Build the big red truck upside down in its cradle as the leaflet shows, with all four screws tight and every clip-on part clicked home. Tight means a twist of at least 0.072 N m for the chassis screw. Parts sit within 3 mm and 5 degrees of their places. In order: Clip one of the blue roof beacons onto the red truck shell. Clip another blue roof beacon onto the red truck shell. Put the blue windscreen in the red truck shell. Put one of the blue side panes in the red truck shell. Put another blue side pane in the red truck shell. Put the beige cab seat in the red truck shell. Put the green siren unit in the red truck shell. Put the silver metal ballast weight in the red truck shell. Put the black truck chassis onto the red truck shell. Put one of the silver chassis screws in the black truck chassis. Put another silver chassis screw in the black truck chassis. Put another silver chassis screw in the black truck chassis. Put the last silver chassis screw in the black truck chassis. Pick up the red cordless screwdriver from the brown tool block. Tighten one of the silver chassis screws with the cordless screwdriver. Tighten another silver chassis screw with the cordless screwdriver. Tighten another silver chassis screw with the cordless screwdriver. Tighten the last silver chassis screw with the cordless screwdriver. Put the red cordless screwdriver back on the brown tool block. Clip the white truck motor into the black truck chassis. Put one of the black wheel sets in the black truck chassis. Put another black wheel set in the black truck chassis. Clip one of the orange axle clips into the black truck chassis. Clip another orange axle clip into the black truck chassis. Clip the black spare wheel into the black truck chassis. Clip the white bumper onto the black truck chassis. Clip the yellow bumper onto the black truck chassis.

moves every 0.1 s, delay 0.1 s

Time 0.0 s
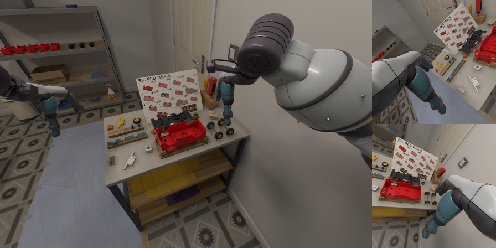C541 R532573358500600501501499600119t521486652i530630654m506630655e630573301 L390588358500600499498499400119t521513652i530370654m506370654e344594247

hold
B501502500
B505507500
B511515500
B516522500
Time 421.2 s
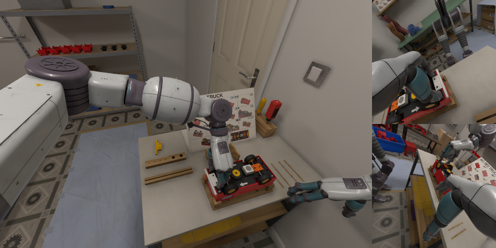C541 R614635301500600500406500535119t518481650i531640650m506644653e671544195 L528632327498600498473501596032t521478653i522407655m509446593e424541334

Lt500496500i501505500
Lt500496500i501505500
Lt500496500i501505500
Lt500496500i500505500
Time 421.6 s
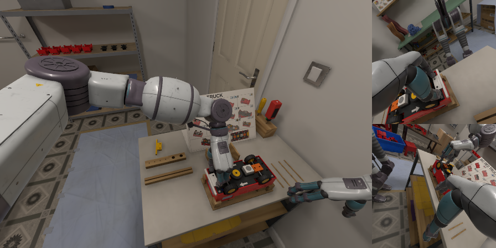C541 R614635301500600500406500535119t518481650i531640650m506644653e671544195 L528632327498600498473501596025t521474653i523412655m509446593e424541334

Lt500496500i500505500
Lt500496500i500505500
Lt500496500i501505500
Lt500496500i501505500
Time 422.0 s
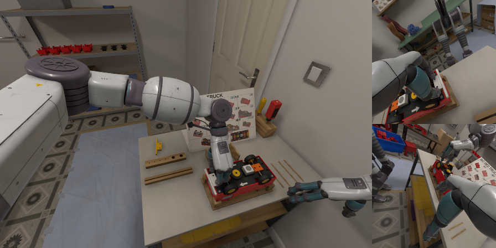C541 R614635301500600500406500535119t518481650i531640650m506643653e671544195 L528632327498600498473501596017t521470653i523418655m509446593e424541334

Lt500495500i501505500
Lt500495500i500505500
Lt500495500i500505500
Lt500495500i500505500
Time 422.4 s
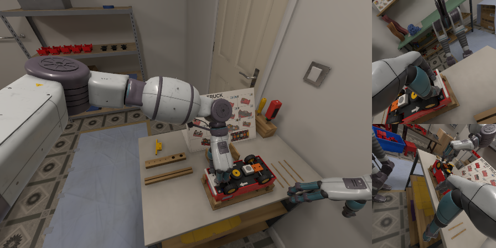C541 R614635301500600500406500535119t518481650i531640650m506644653e671544195 L528632327498600498473501596009t522464653i524424655m509446593e424541334

Lt500495500i501505500
Lt500495500i501505500
Lt500495500i501505500
Lt499500500i501505500
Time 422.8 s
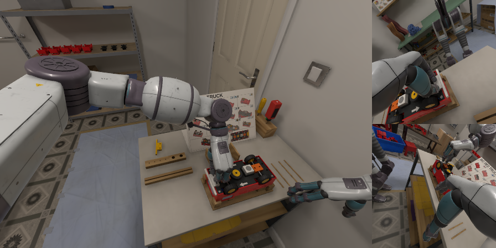C541 R614635301500600500406500535119t518481650i531640650m506644653e671544195 L528632327498600498473501596001t522460654i525430655m509446593e424541334

Li500505500
L500501499t500496499i500502499
L500503499t501490498i501506498m500500497
L500506500t501487497i501508497m500501496
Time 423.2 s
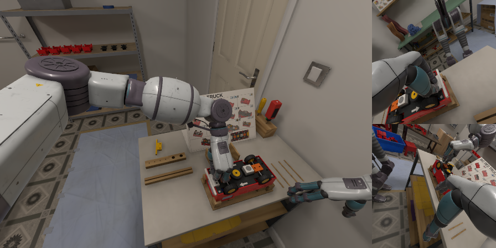C541 R614635301500600500406500535119t518481650i531640650m506644653e671544195 L528633327498600498473501596000t521459654i525435654m509446592e424541334

L500508500
L500509499m500500496
Lm500500496
L500509499m500500496
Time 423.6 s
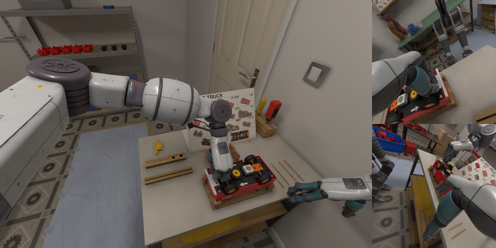C541 R614635302500600500406500535119t518481650i531640650m506644653e671544196 L529633328498600498473501596000t521459654i526439653m509446587e425542335

Lm500500496
hold
L500510500m500500496
hold
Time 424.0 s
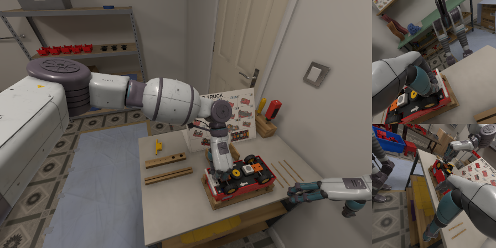C541 R614635302500600500406500535119t518481650i531640650m506644653e671544196 L529633328498600499473501596000t521459654i526439653m509446583e425542335

Lm500499497
hold
hold
L500510500500501500500m500499499
hold
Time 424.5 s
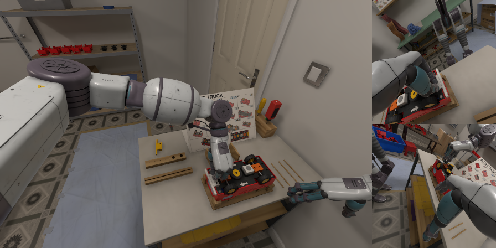C541 R614635302500600500406500535119t518481650i531640650m506644653e671544196 L529633328498600499473501596000t521459654i526439653m509445580e425542335

hold
L500496500i500501499
L499490500t501498498i499491501m500501503
L498479501t501516500i497476502m500502509e496487499
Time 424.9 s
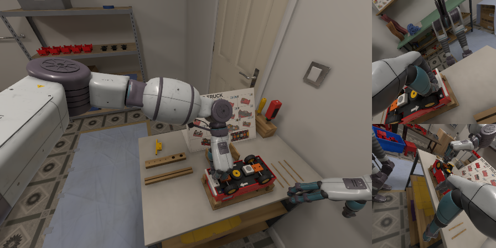C541 R614635301500600500406500535119t518481650i531640650m506644653e671544195 L528631327497600499473501596000t521454652i525437653m509444580e424541334

L494473505t501527501i496465502m500501509e493483498
L482475517499502501500t500526501i497472501e489485497
L469488530498503503500i498481500m500500503e486493497
L459498541498503504500m500500505e484498496
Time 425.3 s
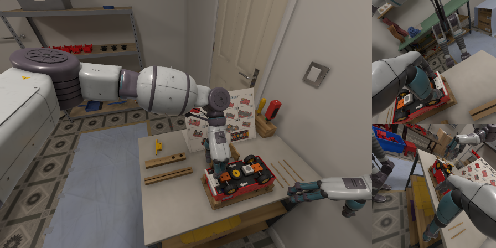C541 R614635302500600500406500535119t518481650i531640650m506644653e671544196 L521622335496600498475501597036t522481653i522403655m509446589e420536334

L455504545499503504500t500503500e485501496
L453507547499503504500e488501497
L453511545499503505500e492504498
L454513545500503505500e496505499
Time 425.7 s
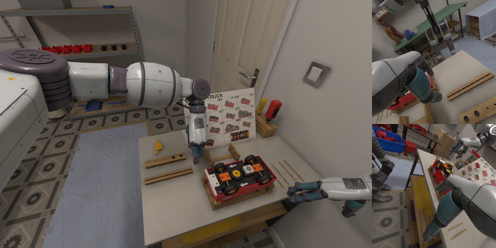C541 R614635301500600500406500535119t518481650i531640650m506643653e671544195 L502625353491600495479503598041t522485653i521400655m509446593e414537332

L454513546500504505500e500505500
L454517545500504505500e503509501
L455519545500503505500e506511502
L455520544500503505500e510512503
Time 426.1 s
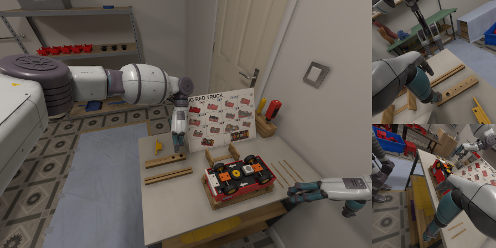C541 R614635302500600500406500535119t518481650i531640650m506644653e671544195 L483631371486599495484503599041t522485653i521400655m509446593e414541332

L456523543500503505500e514515504
L460526539500503505500e517518503
L466528533501503504500e519520504
L477529522501502503500e517519502
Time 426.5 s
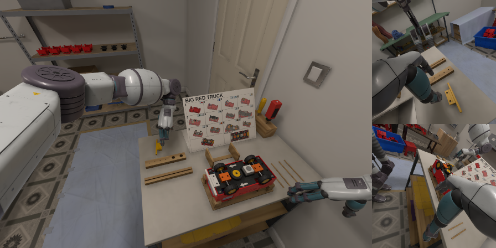C541 R614635301500600500406500535119t518481650i531640650m506644653e671544195 L466641387481598494487504599041t522485653i521400655m509446593e421548333

L489529511e514518501
L496525504501501502500e510515500
L499520501e507511500
L500514500
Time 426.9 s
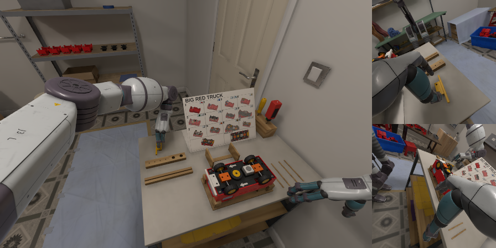C541 R614635301500600500406500535119t518481650i531640650m506643653e671544195 L462651390479598494488503599041t522485653i521400655m509446593e426555334

L500510500
L500507500
L500505500
L501503500
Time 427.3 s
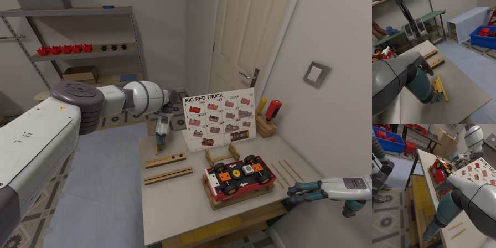C541 R614635301500600500406500535119t518481650i531640650m506644653e671544195 L462654390479598495488503599041t522485653i521400655m509446593e426557334

hold
hold
hold
L500501500
L500503500
